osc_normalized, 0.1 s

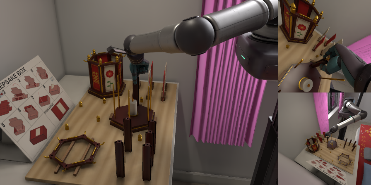R 540 -152 179, 1 -2 -100, -6 -100 2, 15, tips 15 26 124, 15 68 125, 7 44 65, -9 41 59, -22 39 55. Base. Camera 382 906 696, 12 -87 -48, -99 -13 0

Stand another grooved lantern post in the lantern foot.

[0.000, 0.000, 0.000, 0.000, 0.000, 0.000, 0.62, 0.000, 0.000, 0.000, 0.000, 0.000, 0.000, -0.003, 0.000, 0.014, 0.000, -0.001, 0.013, 0.000, 0.000, 0.000, 0.000, 0.000, 0.000]
